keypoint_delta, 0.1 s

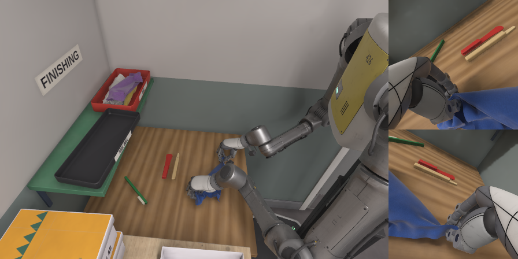R 183 841 727, -14 99 -5, -92 -10 38, 0, tips 19 49 131, 26 61 136, 7 60 135, -11 55 132. L 50 846 541, -5 99 9, 98 6 -18, 0, tips 19 -50 131, 24 -64 136, 6 -61 135, -12 -58 131. Base. Camera 885, 3 66 75, 100 -4 0

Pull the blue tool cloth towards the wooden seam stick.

R501511500499499500499499500t501518491i496484493m500492496r500500500 L501507501499500498499500498t501484493i498517494m500507497r500500500 B500500500
